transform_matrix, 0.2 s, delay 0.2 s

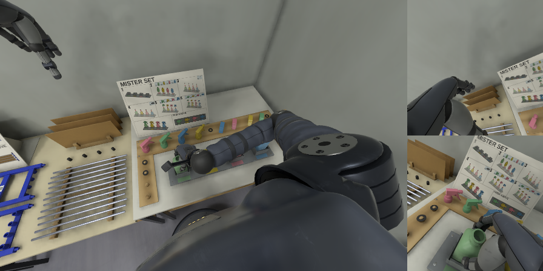R 379 -82 96, 7 27 -96, 98 -22 1, 48, tips 17 14 125, 24 77 125, 7 76 125, -10 43 56, -22 42 51. L 598 95 490, 0 0 -100, -100 0 0, 96, tips 15 12 123, 21 -106 124, 4 -106 125, -13 -107 122, -28 -104 102. Base. Head -31 56. Camera 107 -37 682, 48 -29 -83, -52 -85 0
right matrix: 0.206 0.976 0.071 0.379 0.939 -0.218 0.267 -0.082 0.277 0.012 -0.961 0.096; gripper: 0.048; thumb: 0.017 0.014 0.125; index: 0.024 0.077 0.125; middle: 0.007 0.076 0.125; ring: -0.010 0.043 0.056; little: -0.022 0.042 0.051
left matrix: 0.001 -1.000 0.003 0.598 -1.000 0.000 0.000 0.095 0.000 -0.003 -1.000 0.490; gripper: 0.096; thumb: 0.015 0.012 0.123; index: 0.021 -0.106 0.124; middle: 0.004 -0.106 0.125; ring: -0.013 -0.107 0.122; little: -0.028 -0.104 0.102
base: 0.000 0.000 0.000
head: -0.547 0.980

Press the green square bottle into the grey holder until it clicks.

right matrix: 0.213 0.975 0.057 0.378 0.941 -0.221 0.256 -0.083 0.262 -0.001 -0.965 0.097; gripper: 0.034; thumb: 0.017 0.022 0.124; index: 0.023 0.072 0.124; middle: 0.007 0.072 0.123; ring: -0.010 0.043 0.055
left matrix: 0.001 -1.000 0.000 0.602 -1.000 -0.001 0.000 0.096 0.000 0.000 -1.000 0.488
